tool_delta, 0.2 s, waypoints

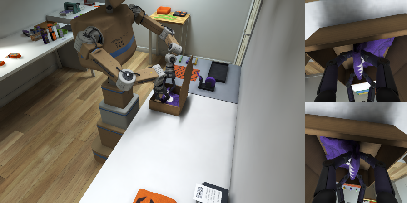R 74 890 1074, 19 95 25, -94 11 32, 10, tips 0 -16 144, 0 11 145. L 118 890 1181, -4 95 -31, 89 -10 -44, 10, tips 0 16 144, 0 -11 144. Base. Camera 947, 0 64 76, 100 0 0

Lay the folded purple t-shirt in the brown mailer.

R496500487500500500503t500499500i500502501 L496500486500500500502t500500500i500498501 B500500500
